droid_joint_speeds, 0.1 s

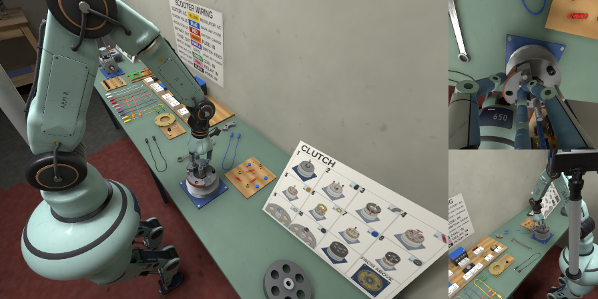R joints 10 20 125 -3 35 102, 335 -73 114, -14 -2 -99, -34 -94 7, 17, tips 0 -40 146, 5 1 148, -6 0 147. Torso joints 289. Base. Camera 109 -535 736, 41 55 -73, 79 -61 -2

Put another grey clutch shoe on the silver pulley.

[0.00, 0.05, 0.00, 0.00, -0.05, 0.00, 0.85, 0.000, 0.000, 0.000, 0.000, 0.000, 0.000, 0.000, 0.000, 0.000, 0.000, 0.000, 0.000, 0.00]
